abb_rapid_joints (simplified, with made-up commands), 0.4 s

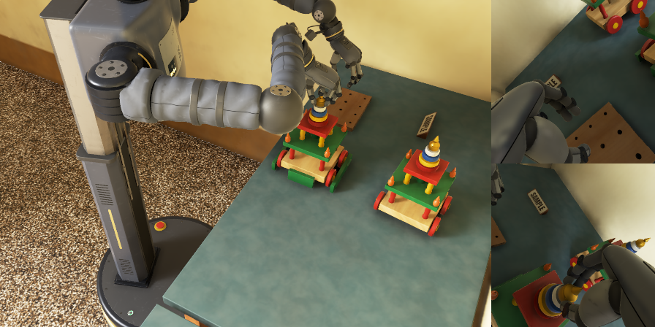R joints 91 6 -97 101 52 -83 92, 489 103 254, 0 0 -100, 99 15 0, 18, tips 14 30 124, 24 63 125, 7 63 125, -10 43 56, -22 42 51. L joints 52 67 -65 94 79 -44 -6, 559 350 153, 0 0 -100, -88 48 0, 40, tips 15 -19 124, 24 -74 125, 7 -74 125, -10 -40 66, -22 -39 59. Torso joints 783. Base. Camera 447 -990 1101, -10 69 -71, 99 15 0
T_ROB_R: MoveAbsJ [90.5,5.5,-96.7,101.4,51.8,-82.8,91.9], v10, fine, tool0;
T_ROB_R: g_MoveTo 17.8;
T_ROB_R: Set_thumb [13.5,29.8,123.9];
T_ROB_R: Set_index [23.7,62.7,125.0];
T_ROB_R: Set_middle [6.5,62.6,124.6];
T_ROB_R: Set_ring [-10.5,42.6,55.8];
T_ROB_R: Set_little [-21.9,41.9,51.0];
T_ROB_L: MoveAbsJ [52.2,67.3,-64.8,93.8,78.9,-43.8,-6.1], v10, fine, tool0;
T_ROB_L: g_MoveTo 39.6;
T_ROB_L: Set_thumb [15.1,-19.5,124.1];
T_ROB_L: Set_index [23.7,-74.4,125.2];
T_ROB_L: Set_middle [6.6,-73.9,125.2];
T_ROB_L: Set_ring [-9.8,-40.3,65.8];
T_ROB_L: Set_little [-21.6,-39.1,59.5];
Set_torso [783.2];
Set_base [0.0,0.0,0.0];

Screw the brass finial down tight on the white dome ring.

T_ROB_R: MoveAbsJ [89.0,-6.5,-94.5,87.8,57.6,-106.1,120.6], v150, fine, tool0;
T_ROB_R: g_MoveTo 2.9;
T_ROB_R: Set_thumb [18.5,43.8,119.9];
T_ROB_R: Set_index [22.8,55.7,123.0];
T_ROB_R: Set_middle [6.3,57.8,122.7];
T_ROB_R: Set_ring [-10.7,42.9,55.5];
T_ROB_R: Set_little [-21.3,41.5,51.3];
T_ROB_L: MoveAbsJ [52.6,67.3,-64.6,94.1,78.9,-44.5,-5.9], v10, fine, tool0;
T_ROB_L: g_MoveTo 39.3;
T_ROB_L: Set_thumb [15.2,-19.3,124.1];
T_ROB_L: Set_index [23.6,-74.4,125.2];
T_ROB_L: Set_middle [6.6,-74.1,125.2];
T_ROB_L: Set_ring [-9.9,-40.8,65.7];
T_ROB_L: Set_little [-20.6,-39.1,59.1];
Set_torso [778.9];
